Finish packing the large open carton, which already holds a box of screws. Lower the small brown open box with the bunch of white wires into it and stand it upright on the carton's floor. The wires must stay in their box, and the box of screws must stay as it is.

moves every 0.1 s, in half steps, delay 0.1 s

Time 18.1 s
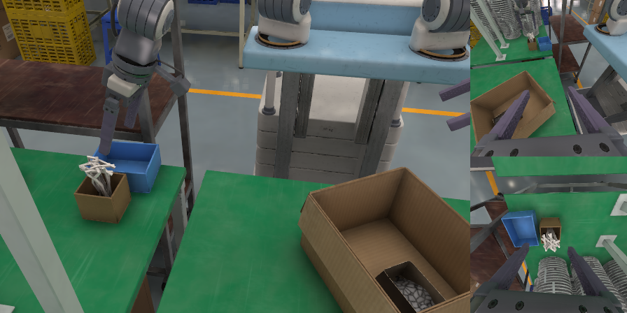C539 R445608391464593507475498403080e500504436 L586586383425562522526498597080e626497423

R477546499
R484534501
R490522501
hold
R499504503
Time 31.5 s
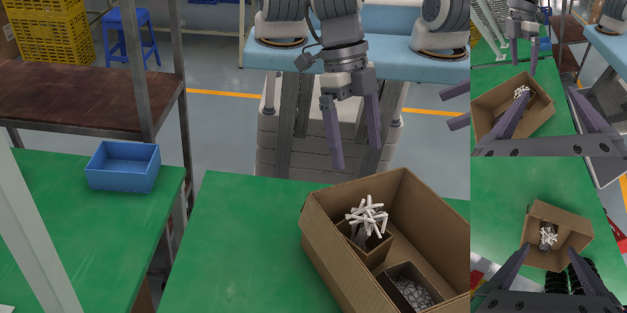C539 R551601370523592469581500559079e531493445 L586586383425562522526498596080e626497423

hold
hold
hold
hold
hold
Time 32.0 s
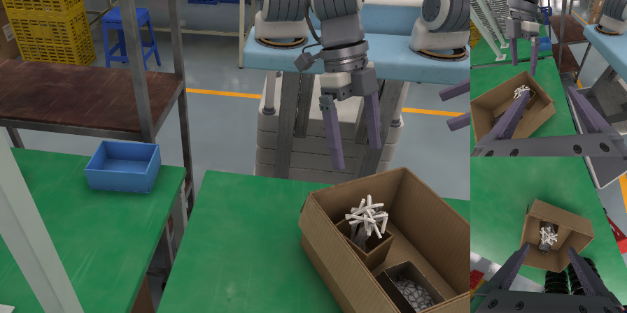C539 R551601370523592469581500559079e531493445 L586586383425562522526498596080e626497423

done
